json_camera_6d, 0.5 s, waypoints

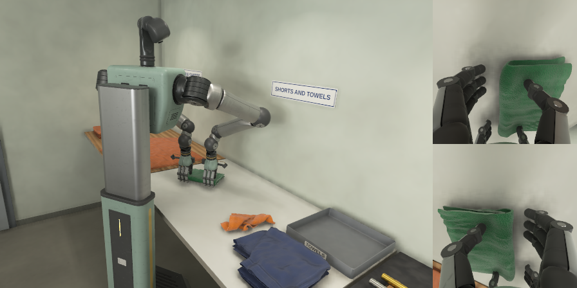R -26 211 1635, 1 90 43, -34 41 -85, 68, tips 0 -44 145, 23 42 147, 0 42 147, -23 42 147. L -174 190 1677, 1 90 44, 36 -42 83, 68, tips 0 44 145, 23 -42 147, 0 -42 147, -23 -42 147. Base. Camera 722, 5 -95 -30
{"right": {"position": [-0.026, 0.211, 1.635], "rotation": [0.939, 0.140, -0.313, -0.343, 0.410, -0.845], "gripper": 0.068, "thumb": [0.000, -0.044, 0.145], "index": [0.023, 0.042, 0.147], "middle": [0.000, 0.042, 0.147], "ring": [-0.023, 0.042, 0.147]}, "left": {"position": [-0.174, 0.190, 1.677], "rotation": [-0.933, -0.149, 0.326, 0.358, -0.418, 0.835], "gripper": 0.068, "thumb": [0.000, 0.044, 0.145], "index": [0.023, -0.042, 0.147], "middle": [0.000, -0.042, 0.147], "ring": [-0.023, -0.042, 0.147]}, "base": [0.000, 0.000, 0.000]}

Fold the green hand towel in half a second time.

{"right": {"position": [-0.026, 0.208, 1.637], "rotation": [0.939, 0.140, -0.313, -0.343, 0.410, -0.845], "gripper": 0.054, "thumb": [0.000, -0.035, 0.145], "index": [0.023, 0.033, 0.147], "middle": [0.000, 0.033, 0.147], "ring": [-0.023, 0.034, 0.147]}, "left": {"position": [-0.174, 0.187, 1.678], "rotation": [-0.937, -0.140, 0.321, 0.350, -0.408, 0.843], "gripper": 0.055, "thumb": [0.000, 0.035, 0.145], "index": [0.023, -0.034, 0.147], "middle": [0.000, -0.034, 0.147], "ring": [-0.023, -0.033, 0.147]}, "base": [0.000, 0.000, 0.000]}
